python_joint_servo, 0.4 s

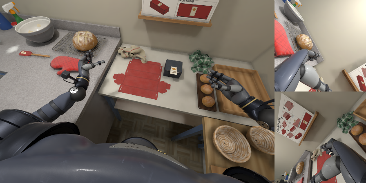R joints 23 90 -56 121 56 20 118, 464 -246 269, 23 97 4, 94 -21 -28, 96, tips 15 -12 123, 21 106 124, 4 106 125, -13 107 122, -28 104 102. L joints -24 51 -4 126 126 37 10, 499 337 244, 87 -49 8, -49 -87 3, 96, tips 15 12 123, 21 -106 124, 4 -105 125, -13 -107 122, -28 -104 102. Torso joints 779. Base. Camera 115 16 635, 49 12 -86, 23 -97 0
right.servo_j([0.405, 1.565, -0.983, 2.109, 0.976, 0.357, 2.058])
right.gripper.move(0.096)
right.move_thumb(0.015, -0.012, 0.123)
right.move_index(0.021, 0.106, 0.124)
right.move_middle(0.004, 0.106, 0.125)
right.move_ring(-0.013, 0.107, 0.122)
right.move_little(-0.028, 0.104, 0.102)
left.servo_j([-0.415, 0.884, -0.070, 2.197, 2.206, 0.651, 0.170])
left.gripper.move(0.096)
left.move_thumb(0.015, 0.012, 0.123)
left.move_index(0.021, -0.106, 0.124)
left.move_middle(0.004, -0.105, 0.125)
left.move_ring(-0.013, -0.107, 0.122)
left.move_little(-0.028, -0.104, 0.102)
torso.move(0.779)
base.move(0.000, 0.000, 0.000)

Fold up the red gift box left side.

right.servo_j([0.406, 1.563, -0.982, 2.108, 0.973, 0.355, 2.061])
left.servo_j([-0.413, 0.884, -0.071, 2.196, 2.207, 0.650, 0.170])
left.gripper.move(0.071)
left.move_index(0.016, -0.106, 0.124)
left.move_middle(0.006, -0.044, 0.076)
left.move_ring(-0.011, -0.040, 0.070)
left.move_little(-0.021, -0.038, 0.069)
